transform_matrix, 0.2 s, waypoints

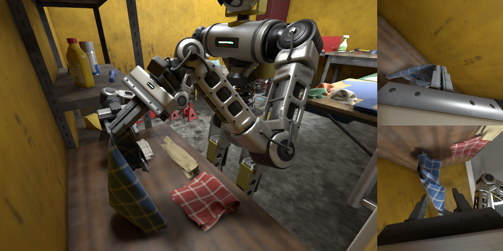R 505 10 993, 1 95 -31, -100 1 0, 59. L 539 168 1101, 81 -4 -59, 32 -81 49, 3. Base. Camera 579 518 1269, -45 -76 -46, -85 52 -2
right matrix: -0.004 -1.000 0.010 0.505 -0.311 0.011 0.950 0.010 -0.951 0.001 -0.311 0.993; gripper: 0.059
left matrix: 0.495 0.323 0.807 0.539 0.586 -0.809 -0.035 0.168 0.641 0.490 -0.590 1.101; gripper: 0.003
base: 0.000 0.000 0.000

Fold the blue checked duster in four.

right matrix: -0.004 -1.000 0.010 0.505 -0.310 0.011 0.951 0.010 -0.951 0.001 -0.310 0.993
left matrix: 0.446 0.373 0.814 0.538 0.668 -0.744 -0.025 0.167 0.596 0.554 -0.581 1.103; gripper: 0.001
